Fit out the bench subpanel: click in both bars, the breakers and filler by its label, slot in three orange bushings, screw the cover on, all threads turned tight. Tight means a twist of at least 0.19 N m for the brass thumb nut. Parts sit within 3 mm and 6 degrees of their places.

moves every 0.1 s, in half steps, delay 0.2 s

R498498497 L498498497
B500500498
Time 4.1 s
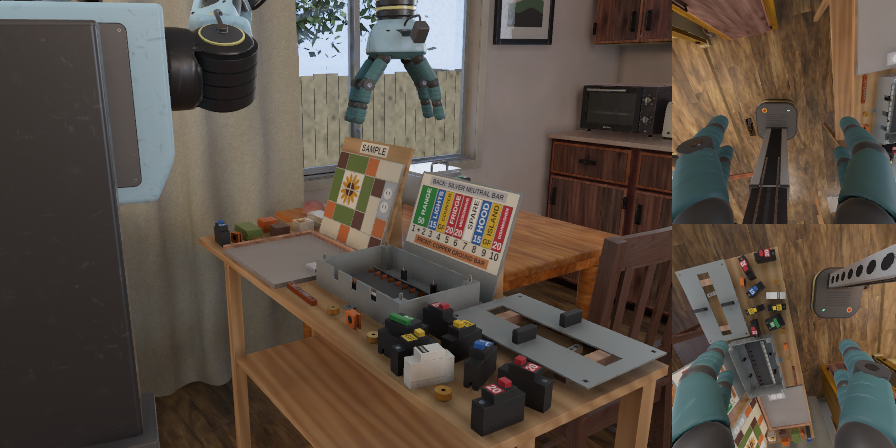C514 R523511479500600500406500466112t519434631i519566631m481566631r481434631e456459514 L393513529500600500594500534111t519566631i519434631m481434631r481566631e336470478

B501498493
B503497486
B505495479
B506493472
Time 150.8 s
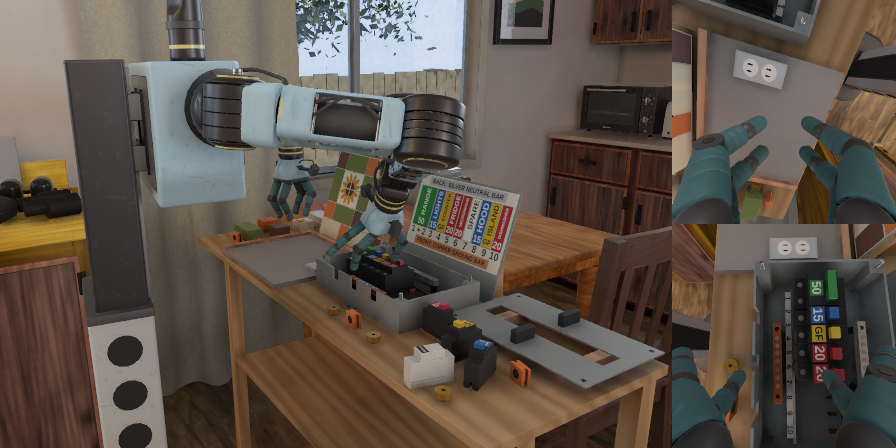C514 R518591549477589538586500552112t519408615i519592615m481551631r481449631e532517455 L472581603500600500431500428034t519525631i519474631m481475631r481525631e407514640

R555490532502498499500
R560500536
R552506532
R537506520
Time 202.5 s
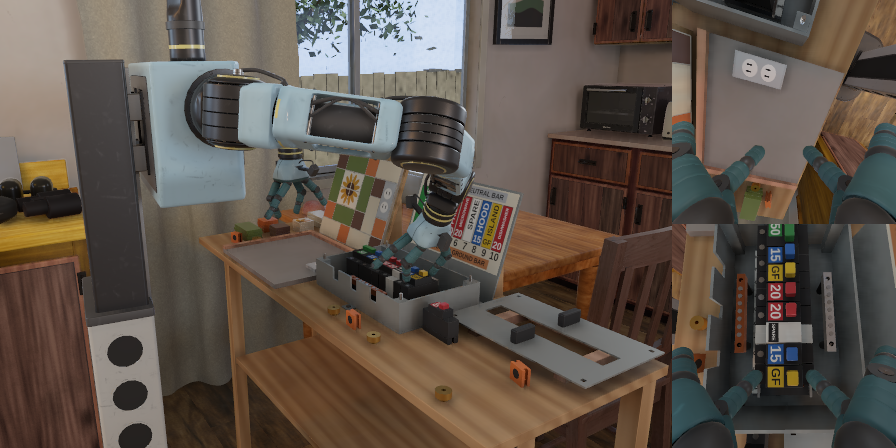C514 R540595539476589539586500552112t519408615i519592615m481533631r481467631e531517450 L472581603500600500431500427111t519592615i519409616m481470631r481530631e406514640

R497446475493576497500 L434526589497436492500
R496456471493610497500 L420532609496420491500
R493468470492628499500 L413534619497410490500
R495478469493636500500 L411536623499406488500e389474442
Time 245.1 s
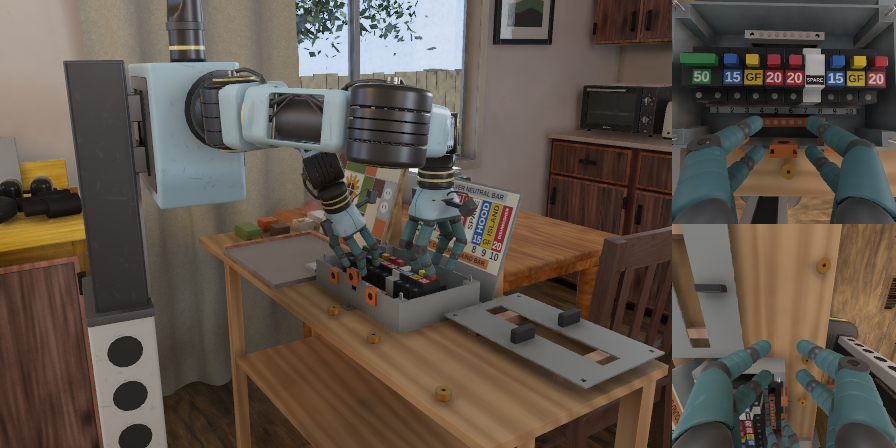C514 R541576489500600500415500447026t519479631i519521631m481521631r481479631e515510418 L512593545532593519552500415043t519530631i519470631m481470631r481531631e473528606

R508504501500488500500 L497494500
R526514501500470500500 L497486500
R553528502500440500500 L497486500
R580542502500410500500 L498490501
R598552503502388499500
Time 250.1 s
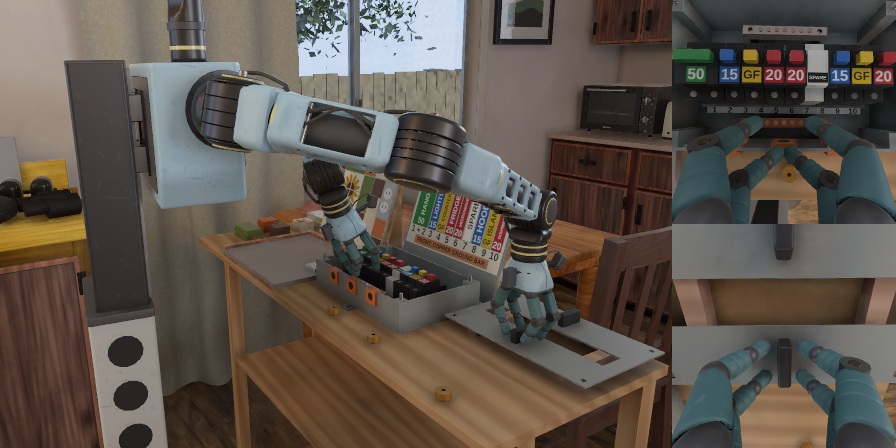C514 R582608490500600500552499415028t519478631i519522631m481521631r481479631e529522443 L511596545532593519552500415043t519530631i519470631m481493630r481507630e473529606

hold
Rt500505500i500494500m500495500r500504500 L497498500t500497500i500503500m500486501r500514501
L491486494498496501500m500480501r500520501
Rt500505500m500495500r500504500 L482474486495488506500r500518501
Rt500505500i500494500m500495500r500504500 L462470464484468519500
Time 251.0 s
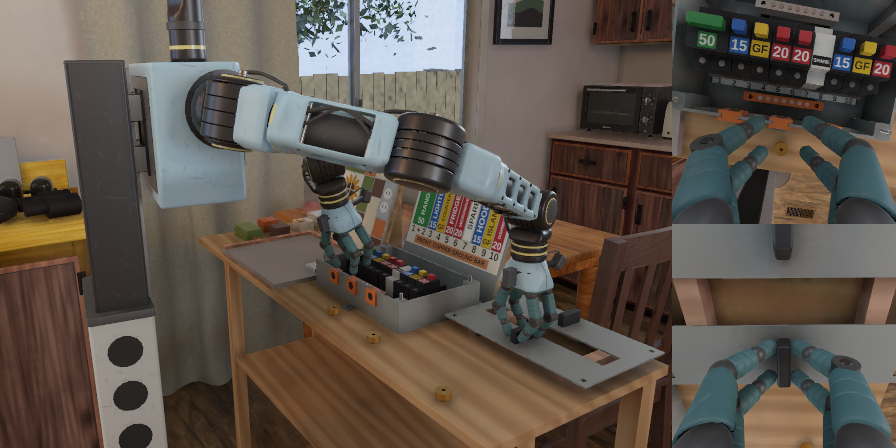C514 R582608490500600500552500415012t519486632i519514632m481514632r481485631e529522443 L504592537515598513571499430037t519527631i519473631m481474631r481526631e474532603

Rt500513494i500480490m500481491r500517492 L458586466478464518500
Rt500525487i500464477m500465478r500533479 L477576482
Rt500532480i500456465m500457465r500542467 L489556491
Rm500458466 L493532497
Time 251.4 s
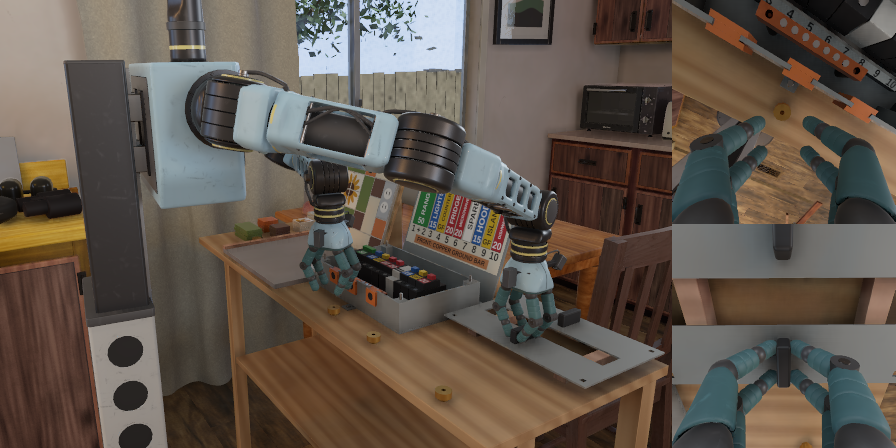C514 R582608490500600500552499415009t519487631i519512631m481512631r481487630e529522443 L496604529500600501587501451037t519527631i519473631m481474631r481526631e470542601

L496514501
Rt500530481
hold
hold
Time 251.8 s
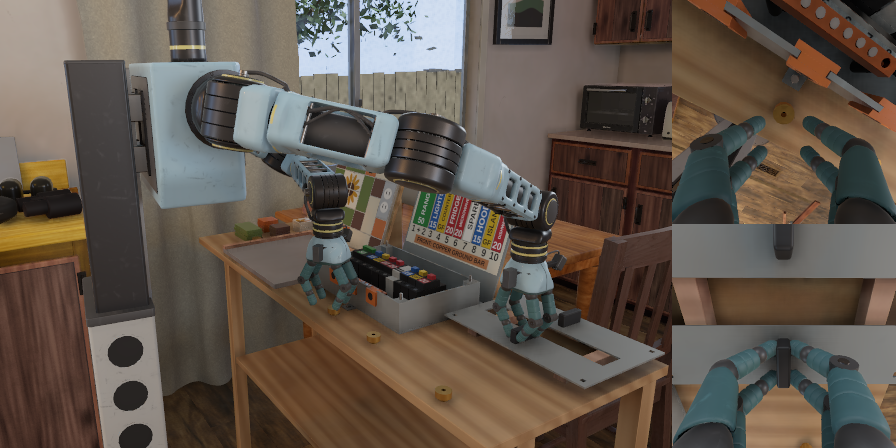C514 R582608490500600500552499415007t519488630i519511631m481511630r481488630e529522443 L495608529500600500588500452037t519527631i519473631m481474631r481526631e469544600

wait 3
R498494501
hold
hold
R496496501
R496496501
hold
L498502501
L497512502499498498500
L497524502
L497530502
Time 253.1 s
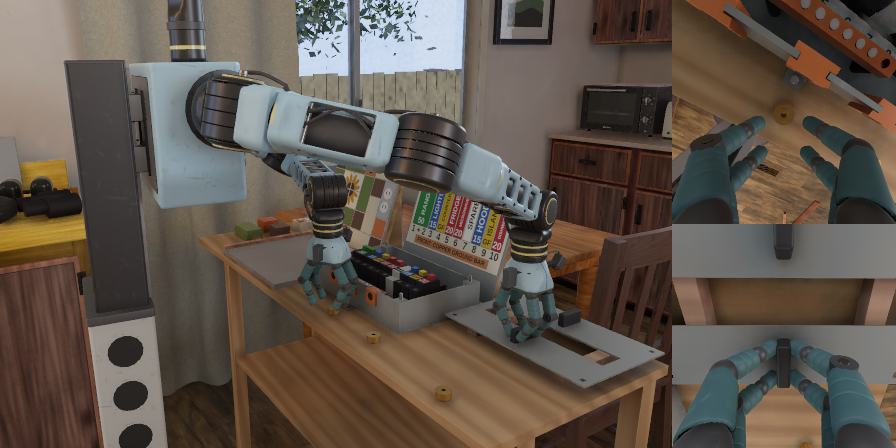C514 R582608490500600500552499415007t519488630i519512631m481511630r481488630e529522443 L495608529500600500588500452037t519527631i519473631m481474631r481526631e469544600

L497530502
L497524500
L497518500
hold
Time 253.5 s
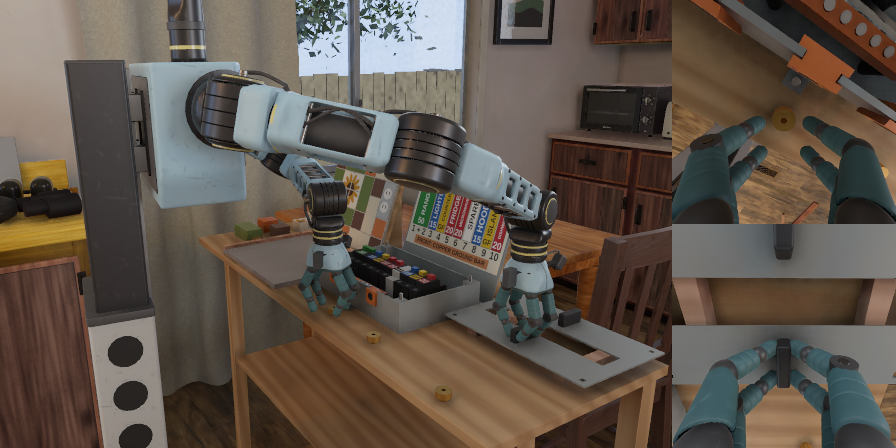C514 R582608490500600500552499415007t519488630i519512631m481511630r481488630e529522443 L495612529500600500588500452037t519527631i519473631m481474631r481526631e468546600

hold
hold
L497500502
hold
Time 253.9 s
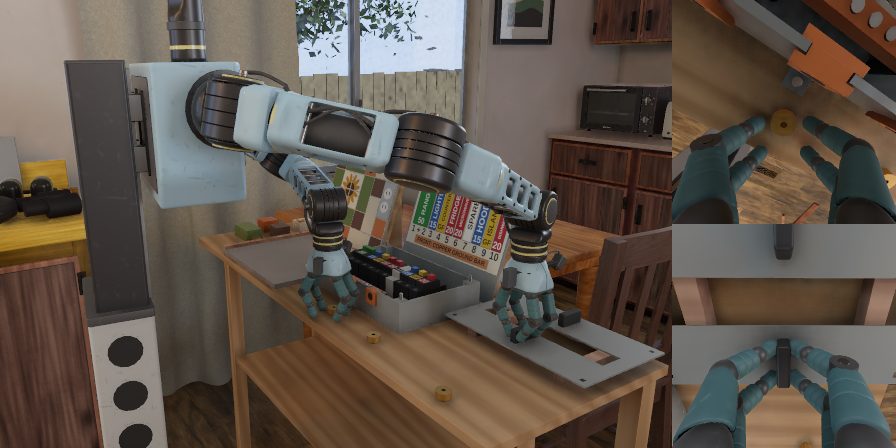C514 R582608490500600500552499415007t519488630i519512631m481511630r481488630e529522443 L495614529500600500588500452037t519527631i519473631m481474631r481526631e467546599

hold
Lt500490500i500511500m500510500r500490500
Lt500492498i500512497m500512497r500488497
Lt500496500i500503500m500503500r500496500
Li500501500m500504500r500496500
Lt500490497i500513496m500512496r500488496
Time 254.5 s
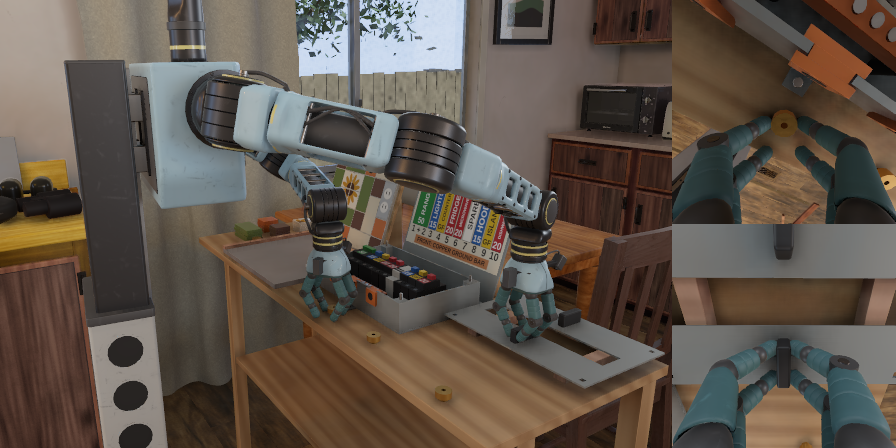C514 R582608490500600500552499415007t519488630i519512631m481511630r481488630e529522443 L495614529500600500588500452024t519521631i519480630m481482630r481518630e467546600

Lt500477490i500532485m500530485r500470485
Lt500468482i500543470m500540471r500460471
Lt500473486i500540474m500528481r500472480
Lt500476488i500538477m500523485r500477485
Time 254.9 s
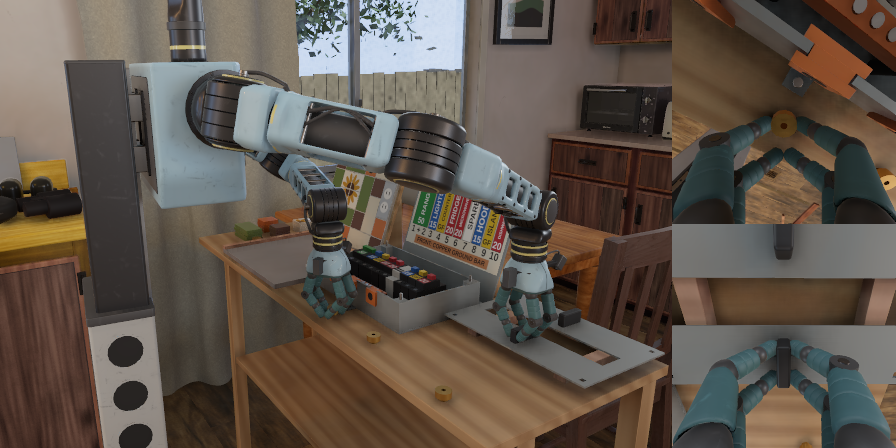C514 R582608490500600500552499415007t519488630i519512631m481511630r481488630e529522443 L495614529500600500588500452019t519517629i519482630m481495625r481505625e467546600

Lt500478490i500536479m500521487r500479487
Lt500479491i500535481m500519489r500481489
Lt500480492i500533482m500518490
Li500532483m500517490r500482490
Lt500481493i500531484m500516491r500484491
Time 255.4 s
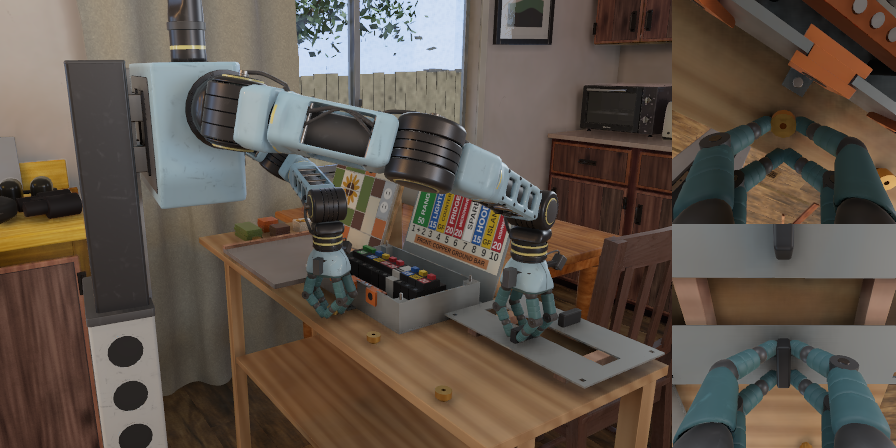C514 R582608490500600500552499415007t519488630i519512631m481511630r481488630e529522443 L495614529500600500588500452018t519517629i519482630m481495626r481505626e467546600

Lt500482493i500529486m500515492r500485492
R493484497 L497488502t499484494i500527487m500512493r500488493
R487466495 L496468505t499485494i500525488m500511494r500489494
R471442484 L494438519t500486495i500524490m500510495r500490495
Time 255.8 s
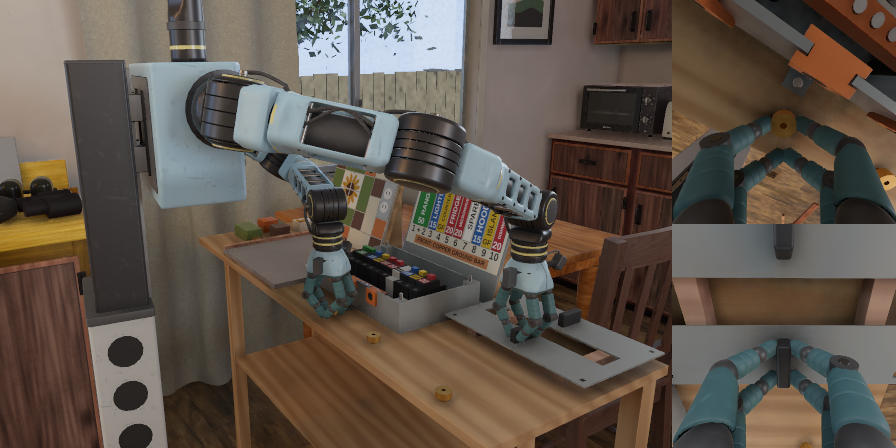C514 R582608490500600499552499415007t519488630i519512631m481511630r481488630e529522443 L495614529500600500588500452019t519517630i519482630m481494626r481505626e467546600

R451420473 L487408541t500486495i500523490m500509496r500491495
R430408461 L481398573
R417400459 L473404603t500487496i500522491m500508496r500492496
R406404471 L467418629
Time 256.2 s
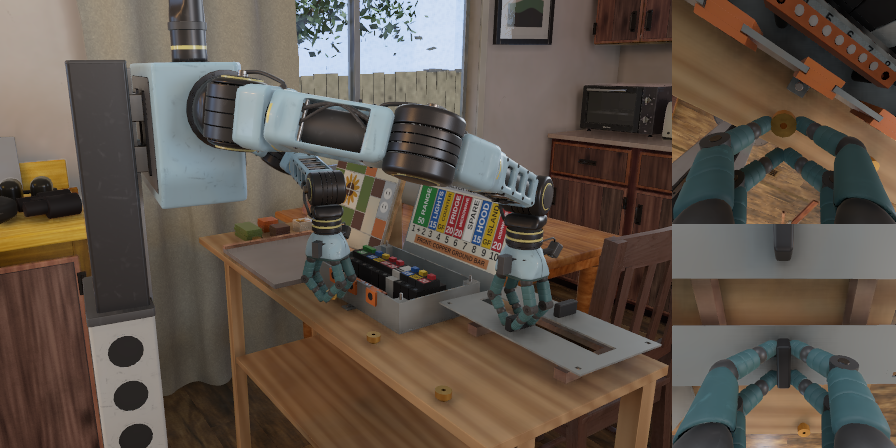C514 R576598486500600499552499415007t519488630i519512631m481511630r481488630e525517434 L494602534501600499588499452019t519517630i519482630m481494627r481505627e467541606

R398414495 L463432644t500488496m500507497r500493497
R395432526 L462442653i500520492m500506497r500494497
R401452558 L461446656t500489497i500519493m500505498r500495498
R407470584e518490522 L463450652i500518493m500504498r500496498
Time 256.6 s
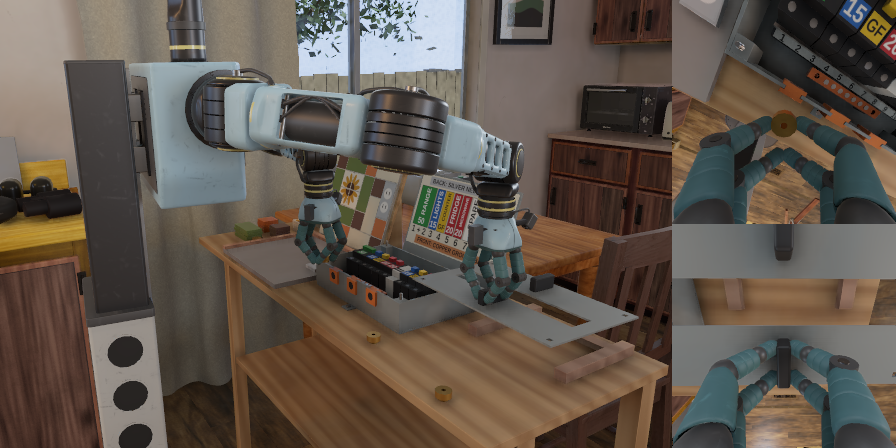C514 R561584484500600499552499415007t519488630i519512631m481511630r481488630e518512422 L489590555501600499588499452019t519518631i519482630m481494627r481506627e454533625

R416482602e534496547 L465452643t500490496i500517493
R422490610e543496563 L468460621t500490497i500516494m500503499r500497499
R424494614e546498578 L476470591t500491497i500514495m500501499r500499499
R424496614 L484482556t500492497
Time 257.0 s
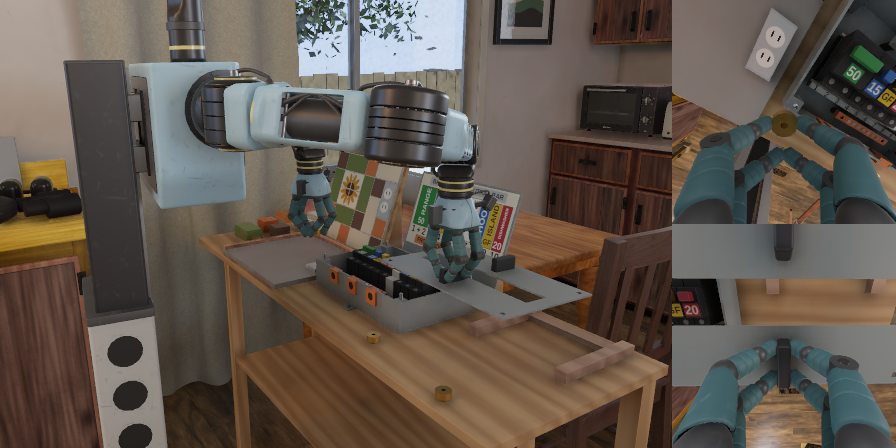C514 R549581496500600499552499415007t519488630i519512631m481511630r481488630e520511425 L485584576501600499588499452020t519518631i519482630m481493627r481506627e439526635

R424496614 L491490529i500513495r500499499
R425496612 Li500514495
R425496612 L496496505503500500500t500490497i500516494m500504499r500496499
R425496612 L497498502t500488496i500519492m500506497r500494497
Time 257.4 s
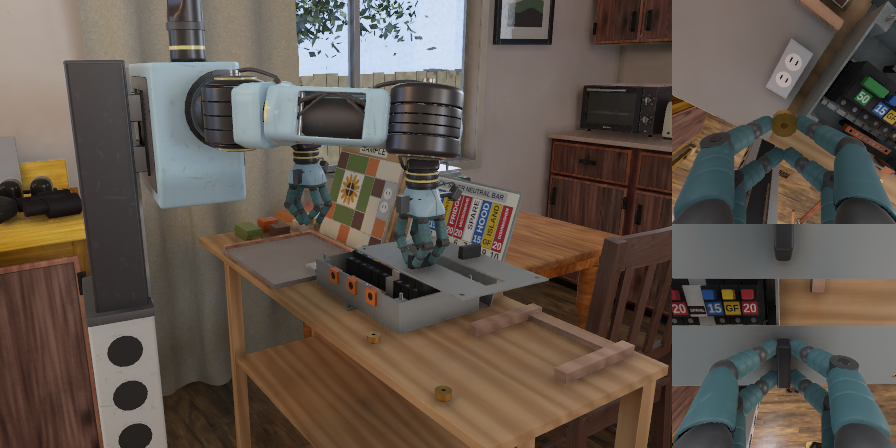C514 R536581516500600499552499415007t519488630i519512631m481511630r481488630e529512442 L483581585500600499588499452020t519518631i519482630m481493627r481507627e428522639

R425496612504500499500 L497498500t500487496i500520492m500507497r500493497
R427504611e511506615 Lt500488496i500519492m500506497
R428516608 Lm500505498r500495498
R440528592 Lt500489496i500518493m500504498r500496498
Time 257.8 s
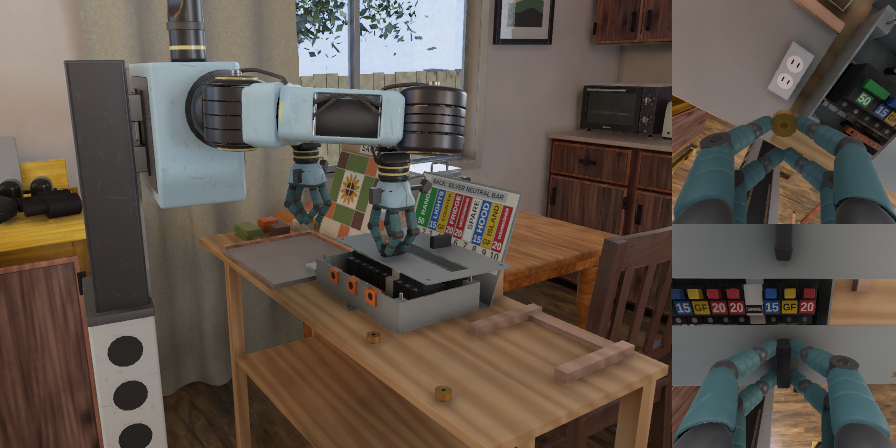C514 R526581532500600499552499415007t519488630i519512631m481511630r481488630e533513456 L483581586500600500588500452020t519518631i519482630m481494627r481506627e428522639

R457536563 Lt500490497i500517494m500504499
R476534535 Lm500503499r500497499
R488522514 Li501516494
Rt500529482 Lt499491497m500503499
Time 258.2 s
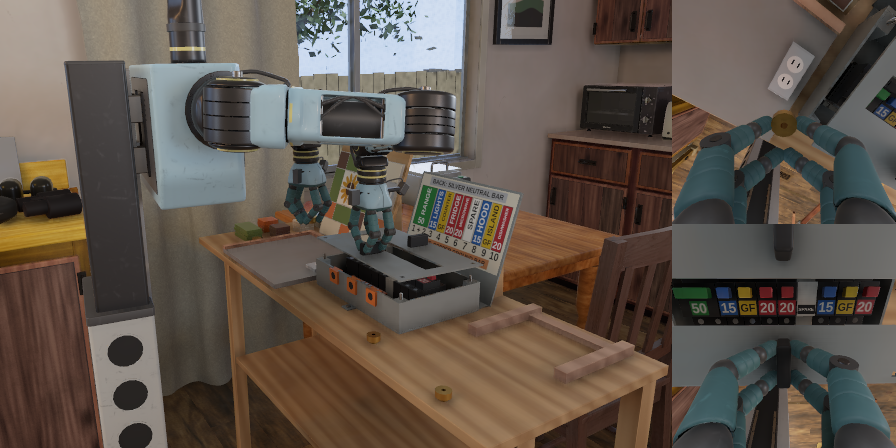C514 R517587547499600499552500415007t519488630i519512631m481511630r481488630e532516474 L482581586500600500588500452020t519518631i519482631m481493627r481506627e428522639

Li501515494m500502499r500498499
Lt500492497i501514495m500501499r500499499
Li501514495
hold
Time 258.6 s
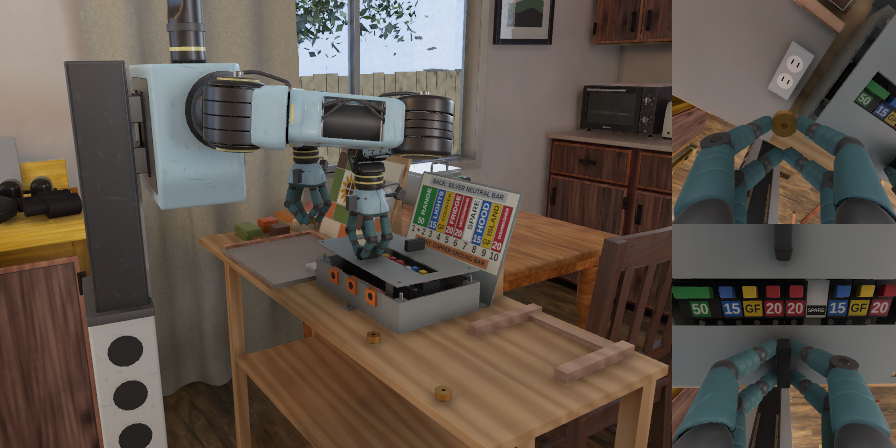C514 R516588548499600500552500415007t519488630i519512631m481511630r481488630e532517475 L483581586500600500588500452020t518518631i519482631m481493627r481507627e428522639

Lt500491497i501516494m500503499r500497499
Lt500489497i501518493m500505498r500494498
Lt500488496i501519492m500506497r500493497
Li501519492r500494497
Lt500489496i501518493m500505498r500496498
Li501517493m500504498r500497498
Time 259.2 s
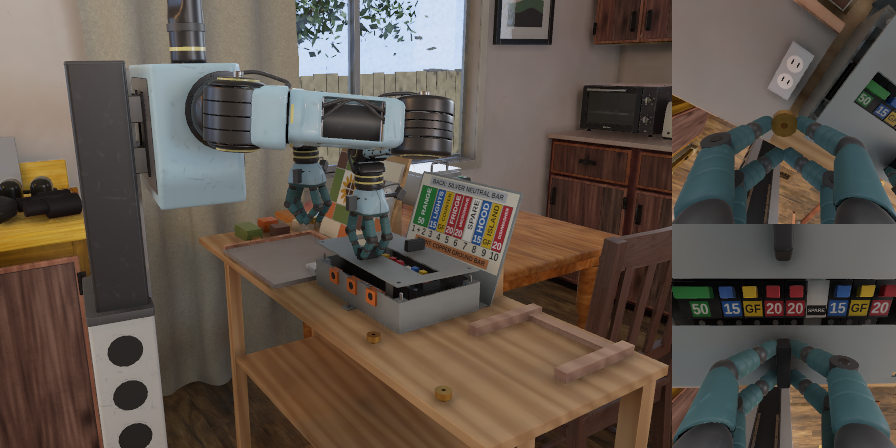C514 R516588548499600500552500415007t519488630i519512631m481511630r481488630e532517475 L483581586500600500588500452020t519518631i519482631m481493627r481506627e428522639

Lt499490497i501516494m500503499
Li501516494r500497499
R499498496 L499498496i501516494
L498498494i501516494r500497499
hold
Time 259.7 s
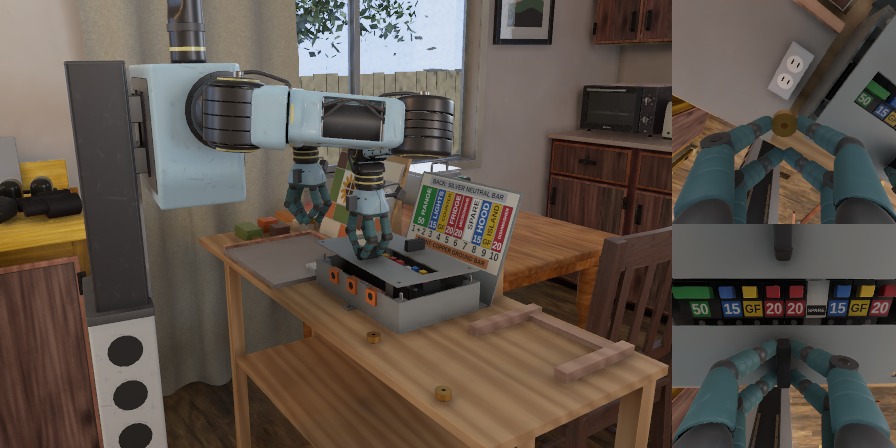C514 R516588548499600500552500415007t519488630i519512631m481511630r481488630e532517474 L483581586500600500588500452020t518518631i519482631m481493627r481506627e428522639

R500498497 Lt500491497i501515494m500502499r500498499
hold
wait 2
R499500498501500494500
R500506500500498490500
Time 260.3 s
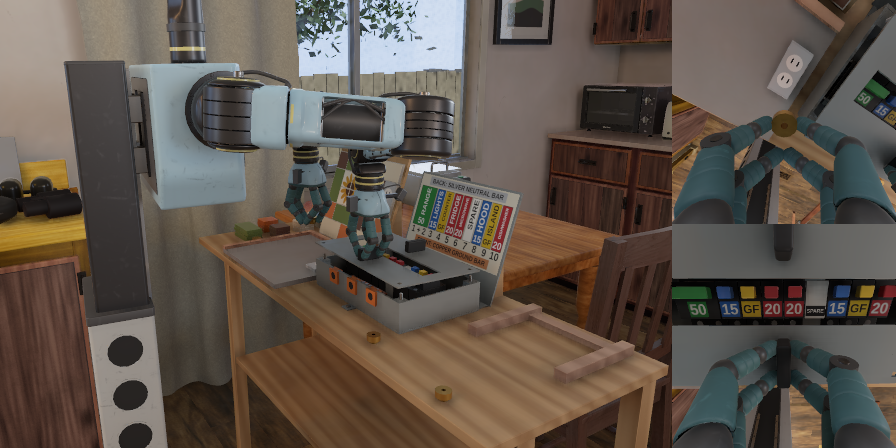C514 R517589547499600500552500415007t519488630i519512631m481511630r481488630e532517474 L483581585500600500588500452020t518518631i519482630m481493627r481506627e428522639

R500512500
R500514500
R499516498
R498514497
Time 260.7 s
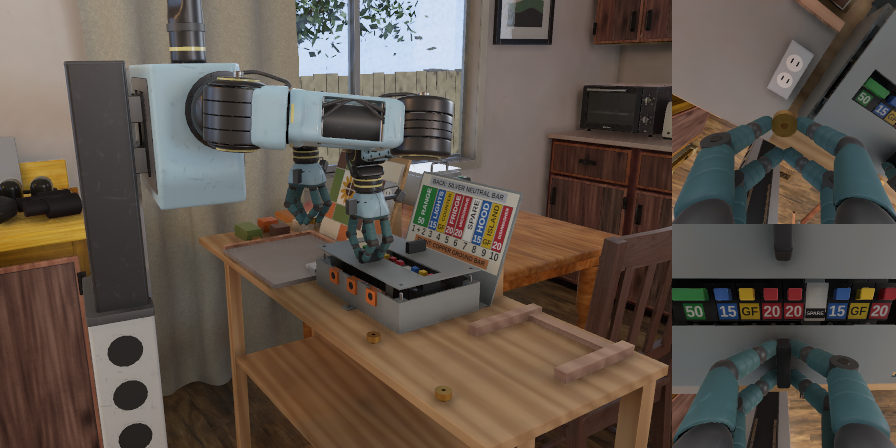C514 R517590548502600499553498415007t519488630i519512631m481511630r481488630e532517475 L483581585500600500588500452020t518518631i519482630m481493627r481506627e428522639

R498512497
R498510497
R499510498502500496500
R499510498
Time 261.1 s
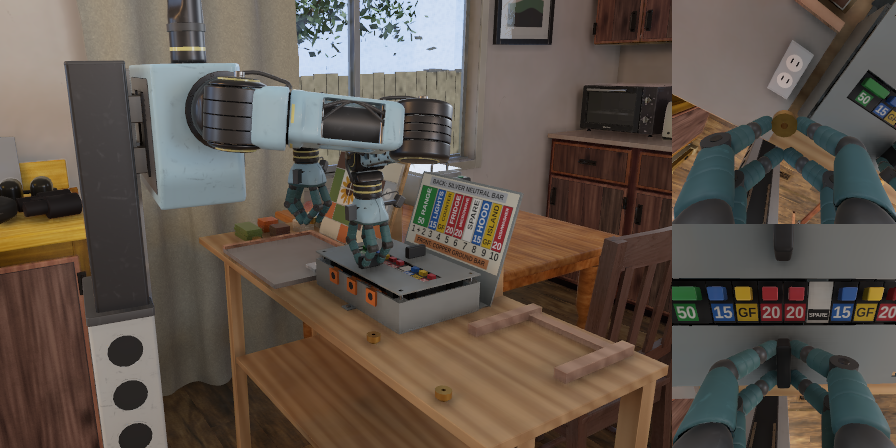C514 R517593548503600499553498415007t519488630i519512631m481511630r481488630e532519476 L483581585500600500588500452020t518518631i519482630m481493627r481506627e428522639

R499510498
R499508498
R499506498
R499504498
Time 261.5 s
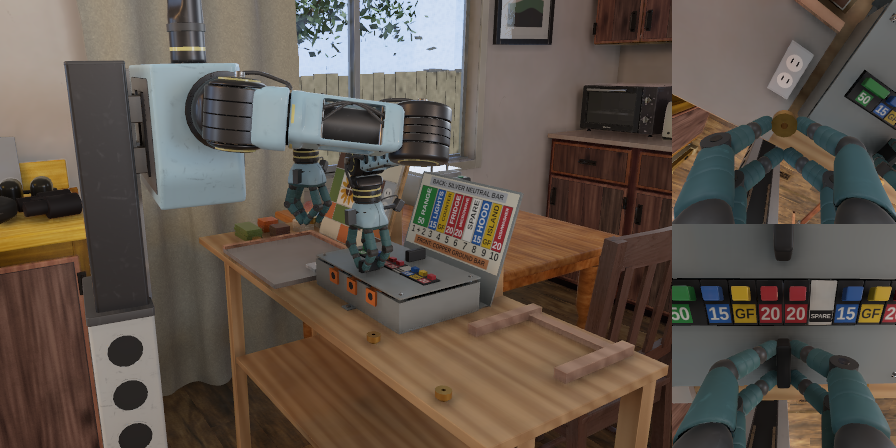C514 R517596548504600500553498415007t519488630i519512631m481511630r481488630e532520476 L483581585500600500588500452020t518518631i519482630m481493627r481506627e428522639

R499502498502500499500
hold
hold
hold
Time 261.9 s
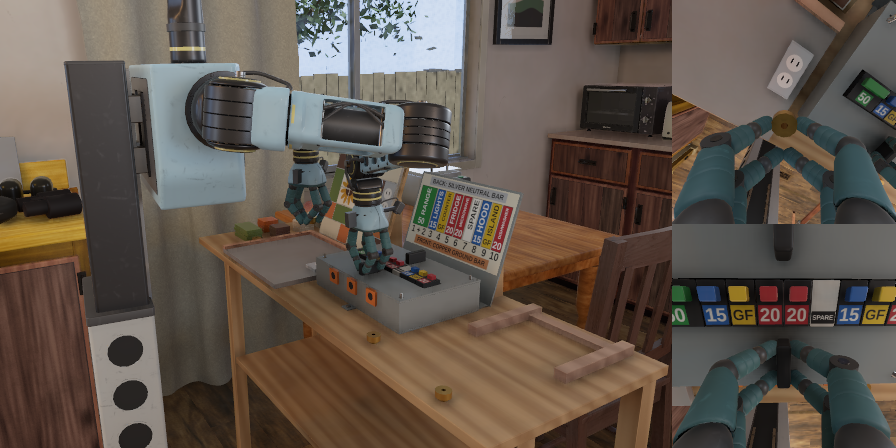C514 R517597548504600500553498415007t519488630i519512631m481511630r481488630e532520476 L483581585500600500588500452020t518518631i519482630m481493627r481506627e428522639

R498500497500500500500t500516493i500475486m500476487r500524487
Rt500501500i500501500m500499500r500500499
Rt500498500i500502500m500502500r500498500
Rt500496500i500504500m500504500r500496500
Rt500493500i500508500m500508500r500493501
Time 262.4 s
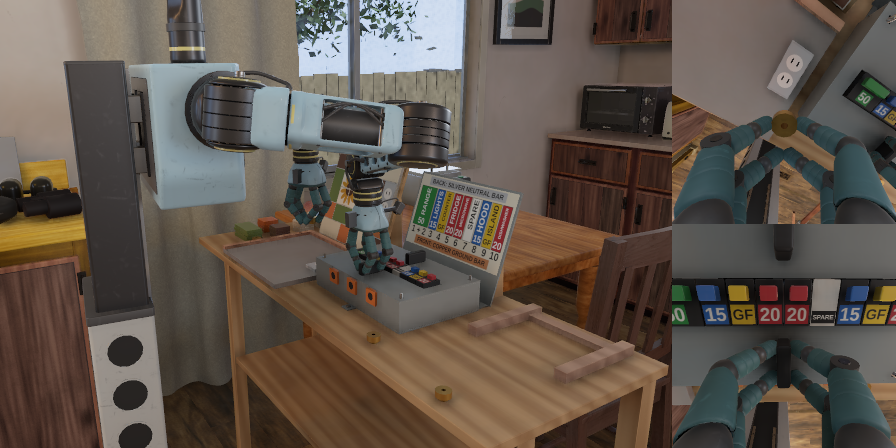C514 R517597548503600500553498415010t519487631i519513631m481513631r481486630e532520476 L482581585500600500588500452020t518518631i519482630m481493627r481506627e428522639

Rt500492500i500509500m500509500r500491501
Rt500495500i500506500m500506500r500495501
Ri500502500
hold
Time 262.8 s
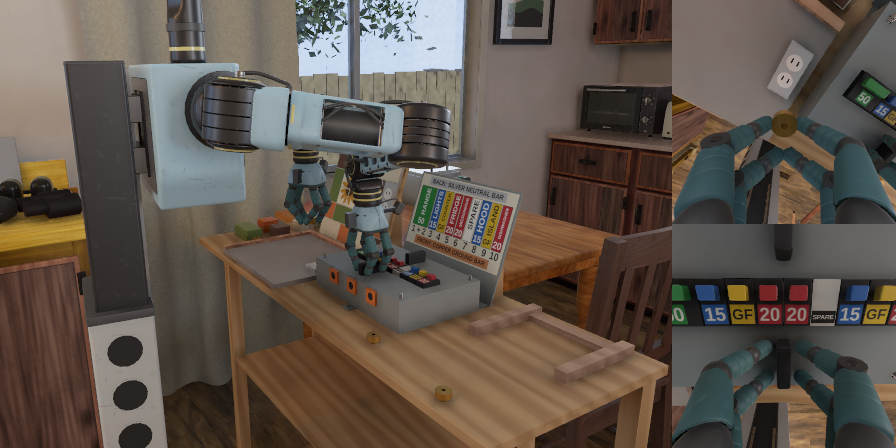C514 R517597548503600500553498415027t519479631i519522631m481521631r481478631e532520476 L482581585500600500588500452020t518518631i519482630m481493627r481506627e429522639

hold
R499476498t500495500i500505500m500505500r500495500 L505492494500484500500
R500450493500498500500 L515486490500464500500
R505418469500492500500r500496500 L521488485500432500500
R515404438500482500500 L524498483500404500500
R523428398500470500500 L525508480500386500500
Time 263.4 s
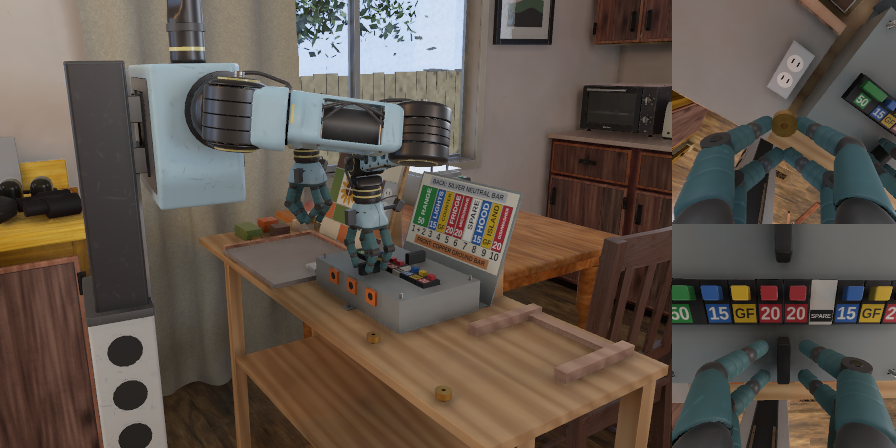C514 R517593547503600500553498415035t519474631i519525631m481525631r481475631e532517474 L484580584500600500593500462020t518518631i519482630m481493627r481506627e431522638

R531466365501460502500 L525516480500376500500i499515494e531516488
R536504344500454503500 L525518480500372500500i499515494
R536528334498450501500 L523520481500372500500i499515494
R535540332497450502500 L523522484500372500500t501491497i499515494
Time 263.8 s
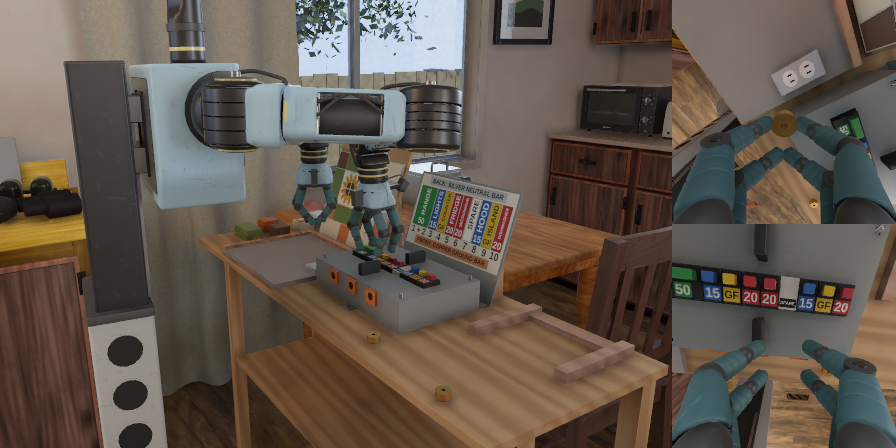C514 R520582535504600501564498423037t519474631i519527631m481526631r481474631e533513460 L487581582500600500599500514020t518518631i519482630m481493627r481506627e435525637

R535544332497450502500 L521522485500372500500i498515494
R536544334497450502500 L521524485499370498500i498515494
R536544334497450502500 L520524486502370499500i498515494
R536544334498450501500 L520526486502370499500i498515494
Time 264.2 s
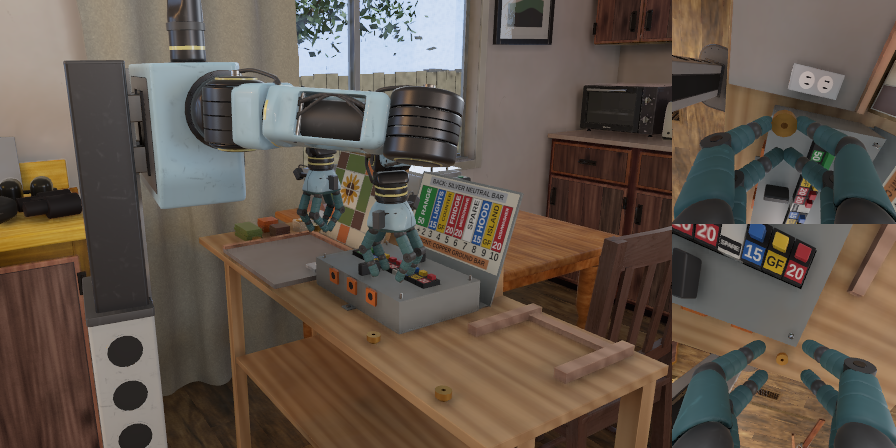C514 R527588506502600502584499446037t519474631i519527631m481526631r481474631e522513428 L492585579500600500559500580020t519518631i519482630m481493627r481506627e439529634

R535546332497450500500 L518528487500378500500i499515494e517526483
R535546332497450500500 L515532490499408498500i499515494
R535546335497450500500 L510532490499444498500i499515494
R534548341496452501500 L505524497i499515494
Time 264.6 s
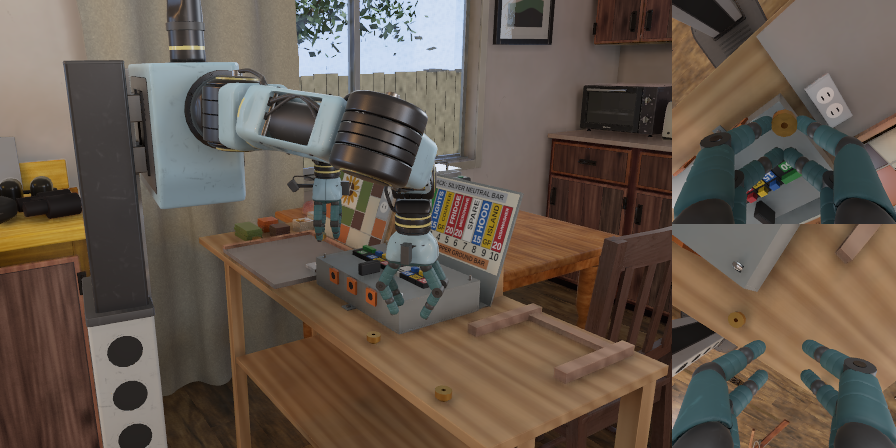C514 R533594483501600502595500468037t519474631i519527631m481526631r481474631e510514413 L495588577500600500502500600020t519518631i519482630m481493627r481506627e442533632

R532550352496456501500
R525548384497468500500 L500504500500496500500
R515542421497480500500
R506528457
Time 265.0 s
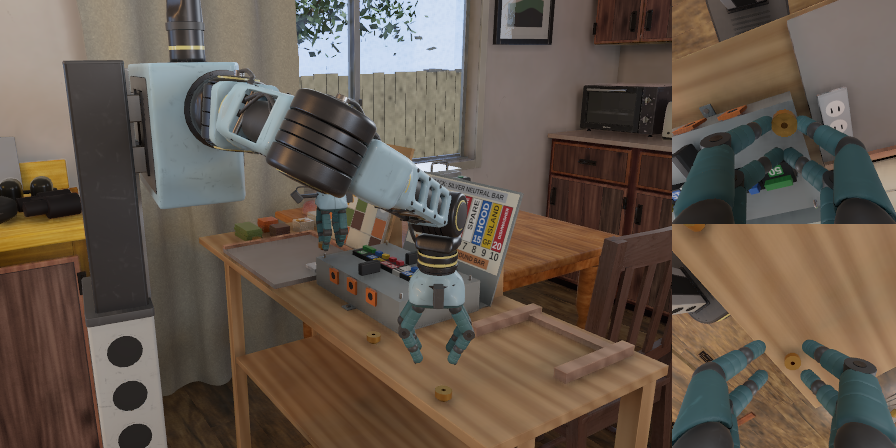C514 R539603455500600501600500496037t519474631i519527631m481526631r481474631e494513403 L496593576500600500477500597020t519518631i519482630m481493627r481506627e442536630

hold
hold
R499500498
hold
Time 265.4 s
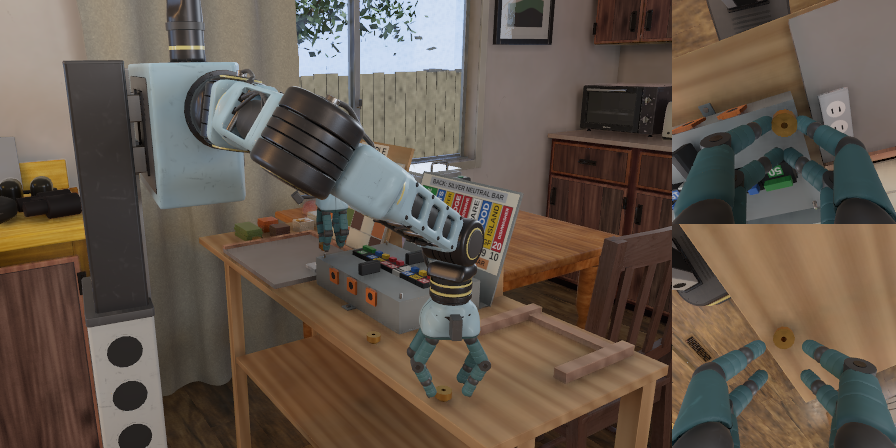C514 R540608447500600500600500502037t519474631i519527631m481526631r481474631e493513402 L497593576500600500477500597020t519518631i519482630m481493627r481506627e443536630

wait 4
R498498504 L497498502
R496496505 L498498504
hold
hold
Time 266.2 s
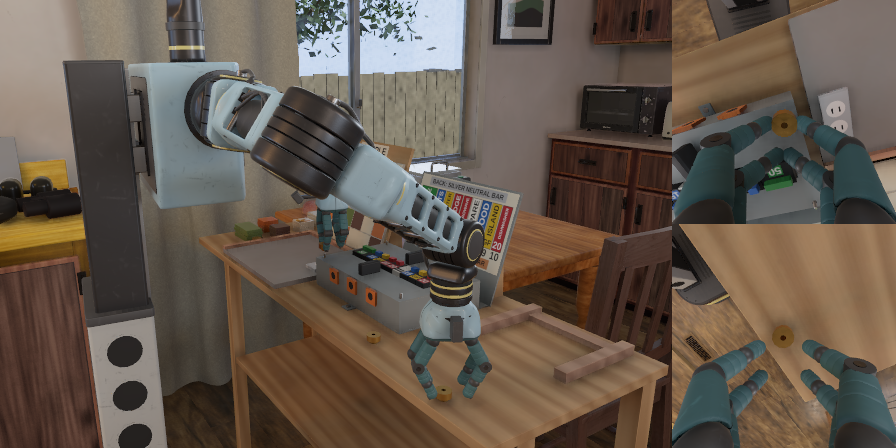C514 R541608447500600500600500502037t519474631i519527631m481526631r481474631e493513402 L497593576500600500477500597020t519518631i519482630m481493627r481506627e443536630

hold
hold
R498508501
R496518501
R496526501
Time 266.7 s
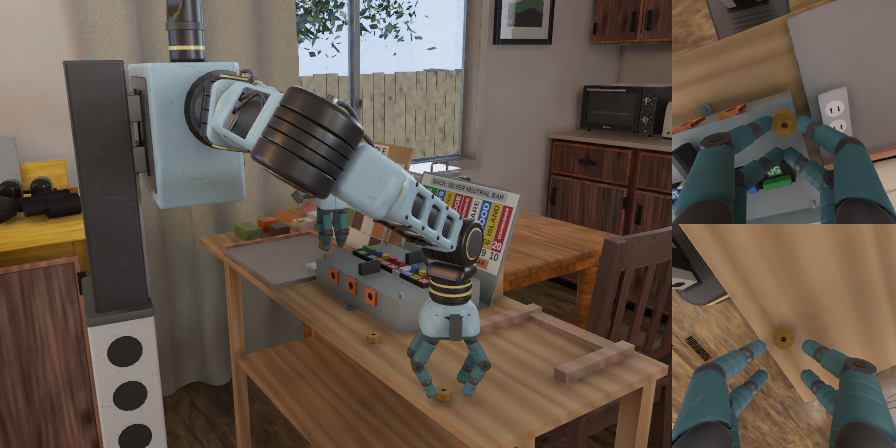C514 R540608447500600500600500502037t519474631i519527631m481526631r481474631e493513403 L497593576500600500477500597020t519518631i519482630m481493627r481506627e442535630

R496528501
R498524501
R498516501
R498508501
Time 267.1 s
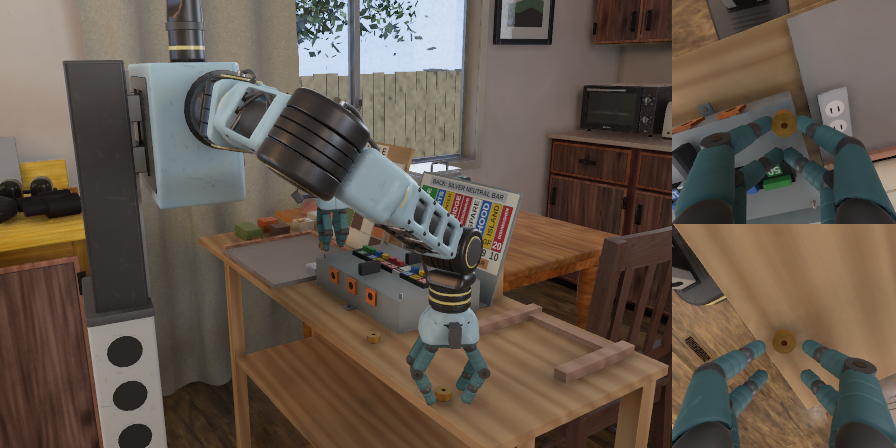C514 R540612447500600500600500502037t519474631i519527631m481526631r481474631e495513404 L497593576500600500477500597020t519518631i519482630m481493627r481506627e442535630

hold
hold
hold
Rt500505500i500495500m500494500r500505500
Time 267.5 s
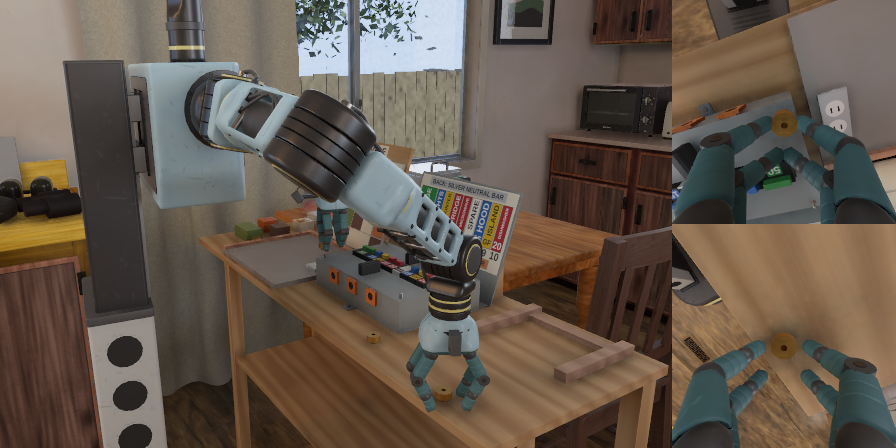C514 R540614447500600500600500502037t519474631i519527631m481526631r481474631e496514404 L497593576500600500477500597020t519518631i519482630m481493627r481506627e442535630

Rt500510500m500490500
Rt500507500i500494500m500495500r500505500
Rt500504500i500494500m500495500r500505500
Rt500499500i500495500m500497500r500505500
Rt500502500i500496499m500496499r500504499
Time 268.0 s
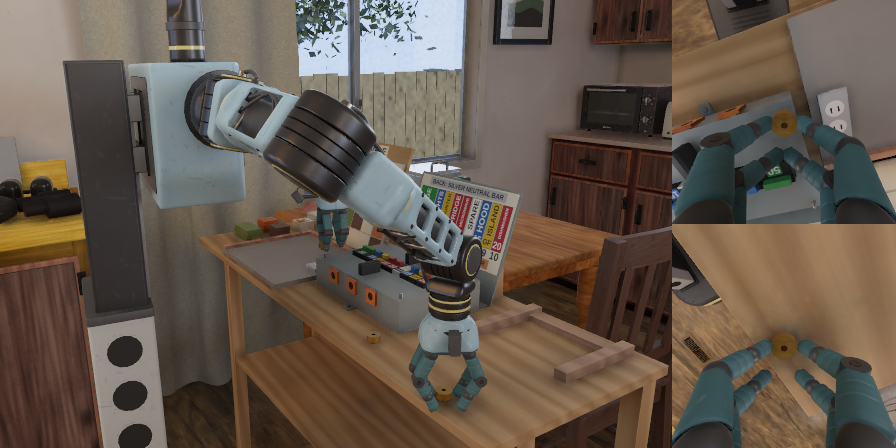C514 R540614447500600500600500502024t519481631i519521631m481520631r481479631e496514404 L497593576500600500477500597020t519518631i519482630m481493627r481506627e442535630

Rt500512495i500483493m500483493r500516493
Rt500521491i500472486m500472486r500527486
Rt500522490i500469484m500472485r500527485
Rt500520492i500470485m500483491r500517491
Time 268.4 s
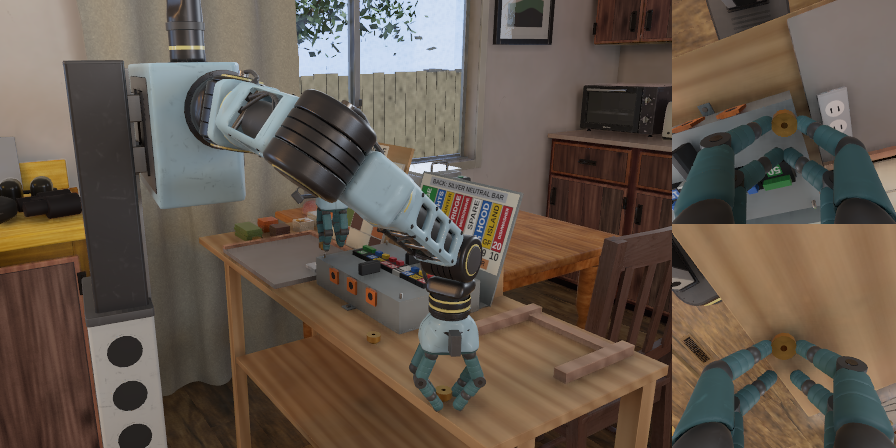C514 R540614447500600500600500502019t519483630i519518631m481506626r481493626e496514404 L497593576500600500477500597020t519518631i519482630m481493627r481506627e442535630

Rt500518493i500472486m500487493r500514493
Rt500516494i500474488m500489494r500512494
Rt500515494i500476489m500491495r500510495
Rt500513496i500478491m500492497r500508497
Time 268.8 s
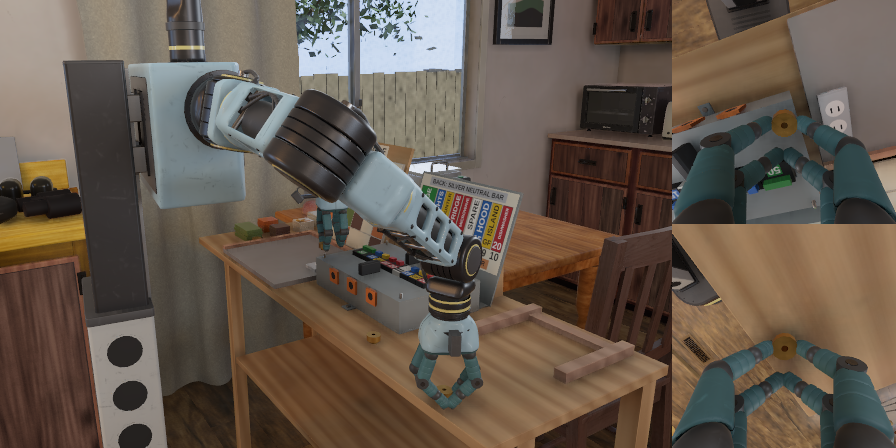C514 R540614447500600500600500502019t519483630i519518631m481505626r481494626e496514404 L497593576500600500477500597020t519518631i519482630m481493627r481506627e442535630

Ri500480492m500494497r500507497
R498496501t500512496i500481493m500495498r500506498
R500482510500498500500t500511496i500483493m500496498r500504498
R506466525500494500500t500510497i500485494m500498499r500502499
R518448556500486500500t500508497i500486495m500499499r500501499 Lt499492498i501515494
